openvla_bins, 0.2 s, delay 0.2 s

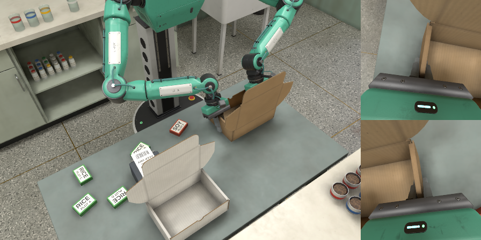R 176 34 1349, 30 87 40, -84 44 -33, 12. L 369 -65 1423, 29 88 37, -84 43 -34, 9. Base. Camera 1048, -5 -67 -74

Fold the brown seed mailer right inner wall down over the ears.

128 120 118 128 128 129 70 128 125 124 128 128 127 69 128 128 128
